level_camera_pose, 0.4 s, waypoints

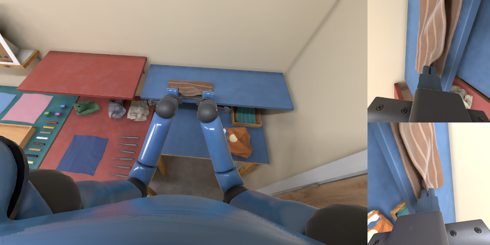R 115 593 517, 12 52 85, 7 -85 51, 2. L -40 593 534, 12 52 84, -8 85 -52, 2. Base. Camera 1755, 0 86 52, 100 0 0
R529648379512552585507415551002 L490648383512552584492585448002 B500500500

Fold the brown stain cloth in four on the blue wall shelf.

R530649378513551585508414550000 L490649382512551585493586450000 B501500500
